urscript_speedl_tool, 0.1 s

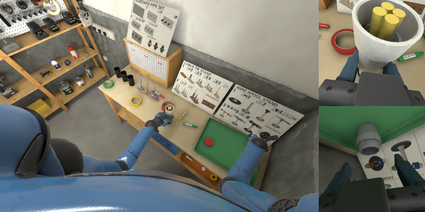R 655 843 262, 58 76 30, -45 0 89, 94. L 73 844 468, 56 53 64, 75 0 -66, 52. Base. Camera 943, 0 84 55, 100 0 0

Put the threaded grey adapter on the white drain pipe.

speedl(in_tool([0.034, -0.005, 0.084, 0.00, 0.00, 0.00]), a=5) # right
rq_move(0) # right
speedl(in_tool([0.000, 0.000, 0.000, 0.00, 0.00, 0.00]), a=5) # left
rq_move(142) # left
set_base([0.000, 0.000, 0.00])
